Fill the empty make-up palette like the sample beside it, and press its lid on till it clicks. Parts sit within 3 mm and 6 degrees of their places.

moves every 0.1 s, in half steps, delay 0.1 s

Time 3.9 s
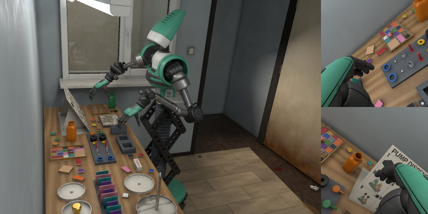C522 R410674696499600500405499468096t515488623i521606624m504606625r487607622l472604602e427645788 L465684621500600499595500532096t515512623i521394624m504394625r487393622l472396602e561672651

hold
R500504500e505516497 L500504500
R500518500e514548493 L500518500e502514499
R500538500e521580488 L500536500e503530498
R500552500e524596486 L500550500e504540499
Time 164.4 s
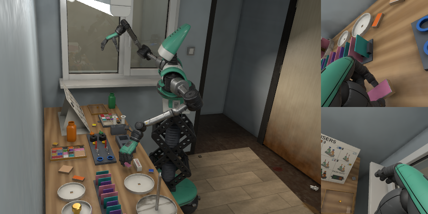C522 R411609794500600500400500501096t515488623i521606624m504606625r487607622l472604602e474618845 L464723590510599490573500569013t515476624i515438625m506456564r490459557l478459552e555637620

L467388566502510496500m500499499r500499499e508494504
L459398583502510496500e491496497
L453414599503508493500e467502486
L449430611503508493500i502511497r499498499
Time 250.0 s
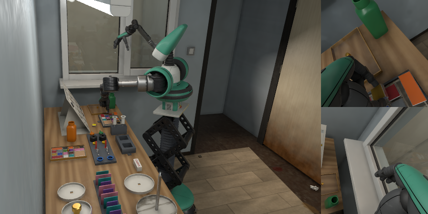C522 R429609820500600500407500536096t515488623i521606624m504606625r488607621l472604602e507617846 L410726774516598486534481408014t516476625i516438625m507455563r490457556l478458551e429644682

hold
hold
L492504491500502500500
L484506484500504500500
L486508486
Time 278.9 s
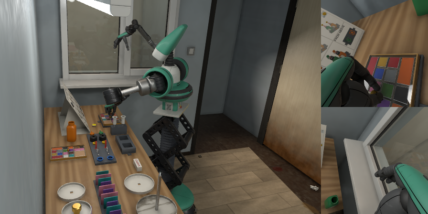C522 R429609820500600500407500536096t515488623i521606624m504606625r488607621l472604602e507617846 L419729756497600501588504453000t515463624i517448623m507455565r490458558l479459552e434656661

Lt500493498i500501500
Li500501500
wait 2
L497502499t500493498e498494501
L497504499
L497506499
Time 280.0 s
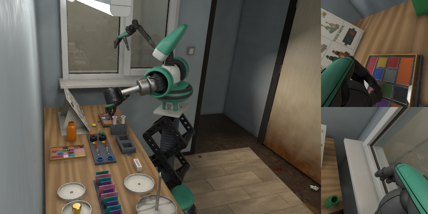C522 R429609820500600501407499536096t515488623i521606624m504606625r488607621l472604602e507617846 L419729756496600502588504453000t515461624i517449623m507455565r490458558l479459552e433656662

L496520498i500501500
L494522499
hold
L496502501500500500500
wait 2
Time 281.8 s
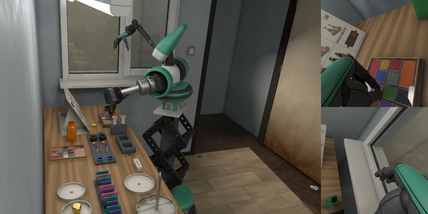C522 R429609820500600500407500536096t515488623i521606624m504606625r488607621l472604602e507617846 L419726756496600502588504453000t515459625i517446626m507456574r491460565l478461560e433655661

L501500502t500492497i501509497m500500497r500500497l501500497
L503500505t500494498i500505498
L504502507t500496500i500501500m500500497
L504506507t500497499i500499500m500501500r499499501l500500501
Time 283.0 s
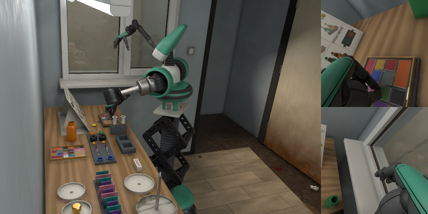C522 R429609820500600501407499536096t515488623i521606624m504606625r488607621l472604602e507617846 L420729758496600502588504453000t514459625i517449626m506456572r490459564l478460557e434657663

L499516498i502507497m500500497r500500497l501499498
L498518497m500500497r500500497l501499498
L498522497t502492497m500500497r500500497l501499498
L496524498m500500497r500499497l500500498
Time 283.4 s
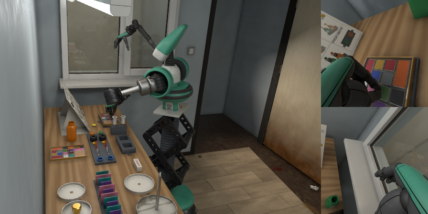C522 R429609820500600501407499536096t515488623i521606624m504606625r488607621l472604602e507617846 L420729758496600502588504452000t513458624i518448625m506456568r490460560l479460554e434657663

L496526498t502493497i500506498m500500497l500499498
L496528498m500499498e500504507
L496530498i500507498r500499499
Lt503492498r500499499
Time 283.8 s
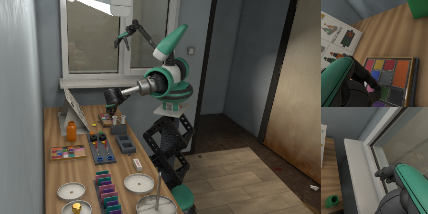C522 R430609819499600501407499536096t515488623i521606624m504606625r488607621l472604602e507617846 L421729758496600503588504452000t512459624i517449625m506456565r490458558l478459552e433657663

L495530496
hold
Lt503491498i501507497
hold
L495524496t503495499i500503499m500500501r500500501l500500501
L495518496t503508501i499491501m500501505r500502503l501501504
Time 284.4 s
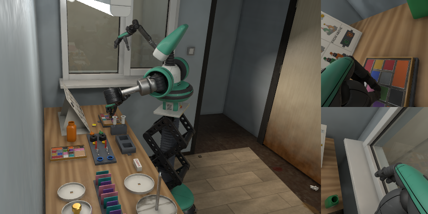C522 R430609820499600501407499536096t515488623i521606624m504606625r488607621l472604602e507617846 L421729758497600502588504452000t512458624i517448625m506455565r490458558l478459552e433657663

L495512496t503521501i498479500m500500506r500502506l500501503
L495504496t503523501i498478501m500500506r500501504l501502505
L498496497t502525501i498476500m500500502l500501504
L502486496t502523500i499483499m500500502r500500502l500501503
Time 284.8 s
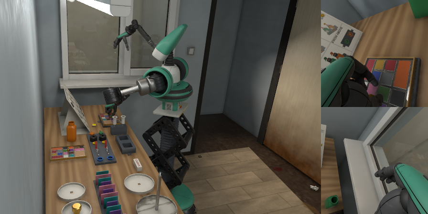C522 R428610820500600500407500536096t515488623i521606624m504606625r488607621l472604602e507617846 L420729758497600502588504452019t515476624i515427626m506456572r490460563l479461558e433656663

L502472499t501516499i500494499m500500502r500500502
L500456500t500502500i500502500m500501503r500500502
L506436498t499495501r500500502
L514416496t499493501e492460488
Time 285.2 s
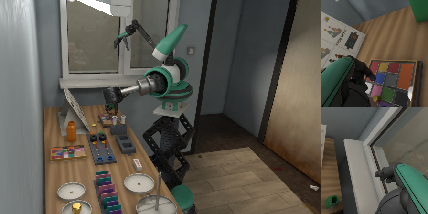C522 R429609820500600500407500536096t515488623i521606624m504606625r488607621l472604602e507617846 L420721757497600502588504453031t516487624i515423625m506457574r490460565l478461559e433654661

L522404493t499495500i500502500e494454487
L529400490e495454489
L529416490
L522444493
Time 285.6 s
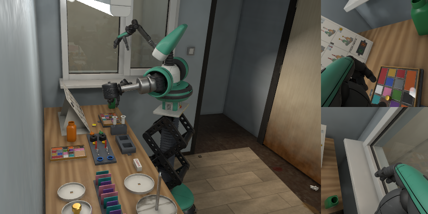C522 R429609820500600500407500536096t515488623i521606624m504606625r488607621l472604602e507617846 L425702756496600502588504453026t515482624i515425625m506457575r490460566l478461559e432645659

L511470495
hold
hold
hold
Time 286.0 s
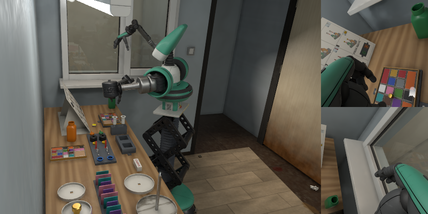C522 R429609820500600500407500536096t515488623i521606624m504606625r488607621l472604602e507617846 L427698755497600502588504453025t515482624i515425625m506457575r490460566l478461559e432644658

hold
hold
hold
hold
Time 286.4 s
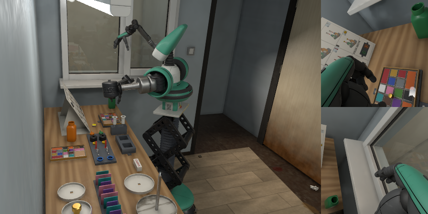C522 R429609820500600500407500536096t515488623i521606624m504606625r488607621l472604602e507617846 L427698755497600502588504453025t515482624i515425625m506457575r490460566l478461559e432644658

hold
hold
hold
hold
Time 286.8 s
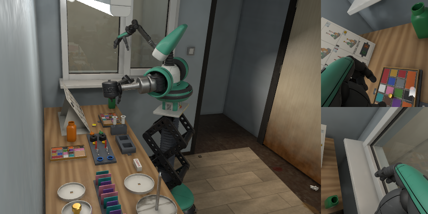C522 R429609820500600500407500536096t515488623i521606624m504606625r488607621l472604602e507617846 L427698755497600502588504453025t515482624i515425625m506457575r490460566l478461559e432644658

done
